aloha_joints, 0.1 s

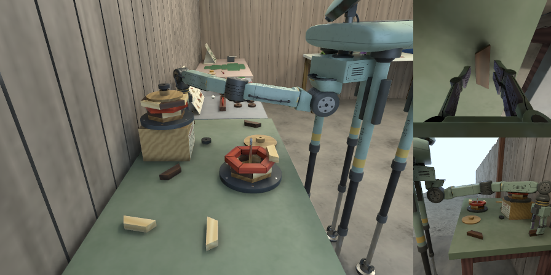R joints 17 99 95 49 80 93 -54, 731 -453 40, 0 0 -100, -21 -98 0, 47. Torso joints 608. Base. Camera 965 868 531, -23 -88 -42, -96 27 -4
[0.298, 1.735, 1.651, 0.864, 1.396, 1.618, -0.946, 0.39, 0.608, 0.000, 0.000, 0.000]

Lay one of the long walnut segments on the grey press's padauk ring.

[0.291, 1.719, 1.658, 0.881, 1.403, 1.598, -0.956, 0.39, 0.608, 0.000, 0.000, 0.000]
